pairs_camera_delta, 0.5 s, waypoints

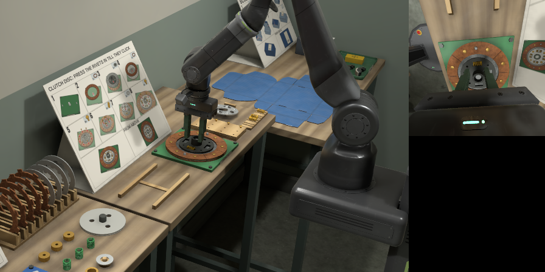R -29 -1 1947, -7 89 45, -90 -25 35, 33. Base. Camera 939, 7 -89 -45

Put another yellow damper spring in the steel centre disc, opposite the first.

position x=+121 y=-74 z=+133 rotation rx=+0.0 ry=+0.3 rz=-0.3 grip=+9 | base forward=+0 left=+0 turn_left=+0.0
